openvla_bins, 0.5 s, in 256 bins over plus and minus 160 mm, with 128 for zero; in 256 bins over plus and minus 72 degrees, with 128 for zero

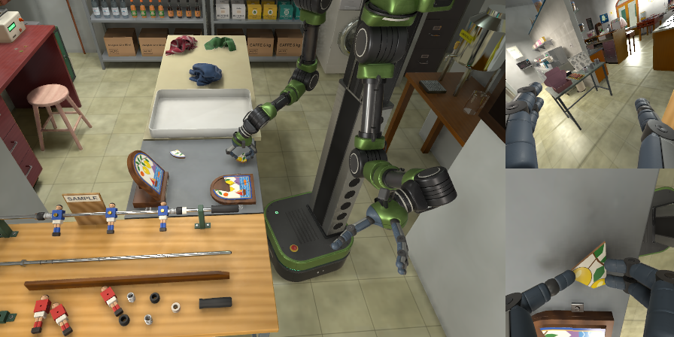R -53 -48 1560, -5 71 70, 98 -11 17, 36, tips 0 -27 129, 12 26 131, -12 26 131. L 248 184 717, -57 68 -47, -71 -13 69, 126, tips 0 75 145, 12 -74 147, -12 -74 147. Base. Camera 1082, 4 -71 -70

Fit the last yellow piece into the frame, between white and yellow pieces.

121 132 104 105 155 170 42 128 128 128 128 128 128 128 128 128 128 128 128 128 128 128 255 128 128 128 128 128 128 128 128 128 128 128 128
